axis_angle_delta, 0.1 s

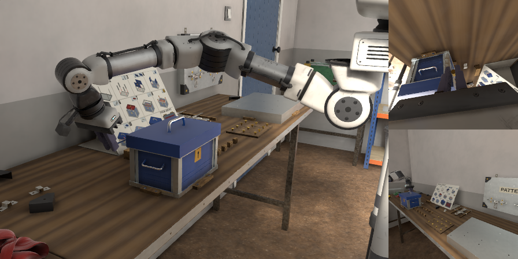R 772 260 131, 0 -50 -86, 100 0 0, 11. Base. Camera 166 967 445, 44 -85 -28, -89 -46 2

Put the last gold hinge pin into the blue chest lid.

position: -0.1 -0.3 -0.4; rotation: 0.22 0.66 -0.72 0.3; gripper: 0.0
base: 0.0 0.0 0.0
